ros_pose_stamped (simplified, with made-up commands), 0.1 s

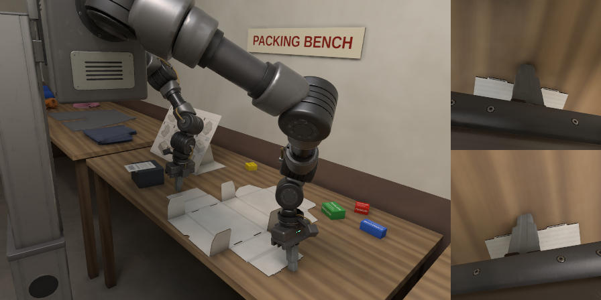R 463 -342 15, 2 -19 -98, -99 -11 1, 0. L 392 256 14, -2 19 -98, 99 12 0, 0. Base. Camera -99 -848 583, 52 80 -32, 85 -53 4
right_pose: {position: {x: 0.4630, y: -0.3421, z: 0.0151}, orientation: {x: 0.743, y: -0.662, z: 0.069, w: 0.065}}
right_gripper: {position: 0.0000}
left_pose: {position: {x: 0.3919, y: 0.2563, z: 0.0143}, orientation: {x: -0.662, y: -0.743, z: -0.064, w: 0.071}}
left_gripper: {position: 0.0000}
base: {forward: 0.0000, left: 0.0000, turn_left: 0.000}

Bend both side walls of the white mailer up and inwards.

right_pose: {position: {x: 0.4625, y: -0.3351, z: 0.0139}, orientation: {x: 0.743, y: -0.662, z: 0.070, w: 0.065}}
right_gripper: {position: 0.0003}
left_pose: {position: {x: 0.3926, y: 0.2494, z: 0.0132}, orientation: {x: -0.662, y: -0.743, z: -0.064, w: 0.070}}
left_gripper: {position: 0.0003}
